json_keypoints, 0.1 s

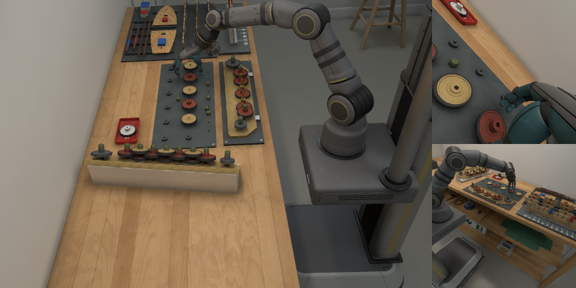R 544 -260 856, 0 0 -100, 100 2 0, 60, tips 13 3 105, 20 76 105, 5 76 106. Base. Camera 427 983 1673, 2 -73 -68, -100 0 -4
{"arm": {"points": [544.5, -260.5, 976.3, 504.2, -261.2, 856.4, 584.5, -259.3, 856.3], "thumb": [12.9, 3.1, 104.7], "index": [20.1, 75.6, 105.3], "middle": [5.3, 76.4, 105.6]}, "base": [0.0, 0.0, 0.000]}

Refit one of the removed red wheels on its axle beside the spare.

{"arm": {"points": [543.5, -259.8, 972.1, 503.5, -260.6, 852.1, 583.4, -258.6, 852.1], "thumb": [12.9, 3.4, 104.7], "index": [20.2, 75.7, 105.3], "middle": [5.8, 77.0, 105.6]}, "base": [0.1, 0.1, 0.000]}
